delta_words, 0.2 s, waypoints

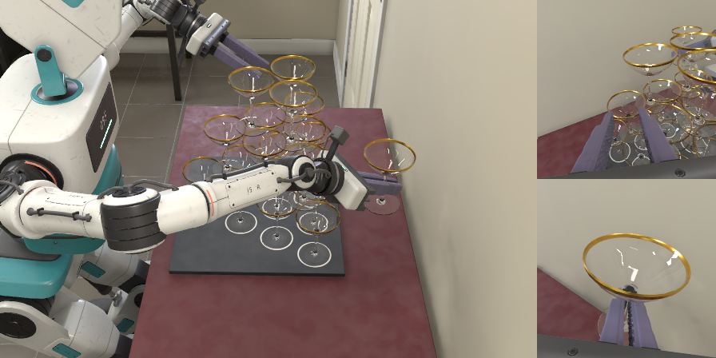R 249 782 888, 79 47 40, 45 0 -89, 7. L -21 709 1220, 84 47 -29, -33 -1 -94, 40. Base. Camera 1041, 0 65 76, 100 0 0

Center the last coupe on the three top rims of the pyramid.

R left 15 up 47 away 19 ccw 1 close 7 L right 12 down 2 away 32 tipaway 1 ccw 9 open 40
